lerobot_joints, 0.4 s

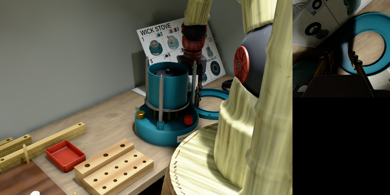R joints 46 33 35 81 0 30 -6, 442 -433 22, 0 0 -100, -65 -76 0, 45. Torso joints 273. Camera -80 435 564, 57 -68 -46, -77 -64 -1
{"j1.pos": 46.4, "j2.pos": 33.2, "j3.pos": 34.9, "j4.pos": 81.1, "j5.pos": -0.2, "j6.pos": 30.4, "j7.pos": -5.9, "grip.pos": 34, "t1.pos": 273.0}

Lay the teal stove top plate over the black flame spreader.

{"j1.pos": 46.4, "j2.pos": 29.3, "j3.pos": 33.8, "j4.pos": 83.1, "j5.pos": -0.2, "j6.pos": 33.4, "j7.pos": -6.0, "grip.pos": 25, "t1.pos": 273.0}
